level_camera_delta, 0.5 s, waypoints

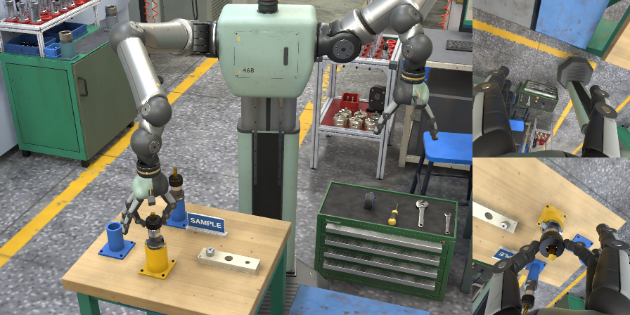R -232 923 1313, 0 100 1, -97 0 -24, 35, tips 0 -27 145, 23 78 145, 0 26 146, -23 78 145. L 451 753 1480, 0 100 0, -100 0 9, 126, tips 0 76 145, 23 -74 147, 0 -74 147, -23 -74 147. Base. Camera 1087, -1 49 87, 100 2 0

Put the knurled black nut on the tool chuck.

R499509500500500500485t500514495i500500500m500478492r500500500 L500500500 B500500500
